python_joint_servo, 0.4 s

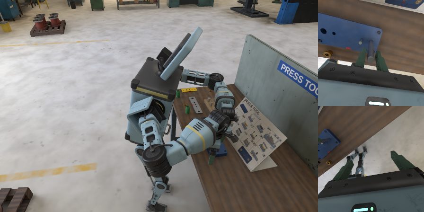R joints 132 73 -101 122 108 -101 50, 345 -350 318, 0 1 -100, 0 -100 -1, 110. L joints 98 3 -96 84 89 -84 103, 423 -56 137, -1 0 -100, 38 -93 0, 28. Torso joints 504. Base. Camera 250 -1042 1087, -18 78 -60, 97 23 0
right.servo_j([2.297, 1.268, -1.757, 2.121, 1.879, -1.760, 0.868])
right.gripper.move(0.110)
left.servo_j([1.714, 0.059, -1.670, 1.475, 1.545, -1.464, 1.805])
left.gripper.move(0.028)
torso.move(0.504)
base.move(0.000, 0.000, 0.000)

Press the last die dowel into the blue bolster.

right.servo_j([2.291, 1.268, -1.761, 2.120, 1.877, -1.756, 0.867])
left.servo_j([1.746, 0.062, -1.666, 1.491, 1.571, -1.472, 1.816])
torso.move(0.505)
